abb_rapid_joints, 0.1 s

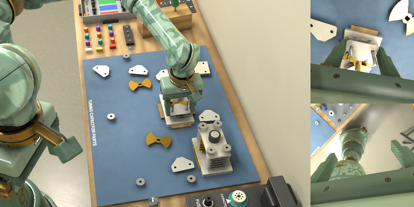R joints 137 47 -102 106 -101 127 -166, 385 -220 1308, -1 0 -100, 0 -100 0, 110. L joints 72 53 -87 90 102 -89 2, 475 325 921, 0 0 -100, -89 -46 0, 61. Torso joints 408. Base. Camera 663 -512 1864, -20 65 -73, 95 30 0
T_ROB_R: MoveAbsJ [136.9,46.6,-101.8,105.6,-101.2,126.7,-165.5], vmax, fine, tool0;
T_ROB_R: g_MoveTo 110.0;
T_ROB_L: MoveAbsJ [71.6,53.4,-87.0,90.3,102.5,-89.4,2.3], vmax, fine, tool0;
T_ROB_L: g_MoveTo 61.2;
Set_torso [408.2];
Set_base [0.0,0.0,0.0];

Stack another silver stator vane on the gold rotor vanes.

T_ROB_L: MoveAbsJ [71.6,53.2,-87.0,90.1,102.5,-89.3,2.2], vmax, fine, tool0;
T_ROB_L: g_MoveTo 71.2;
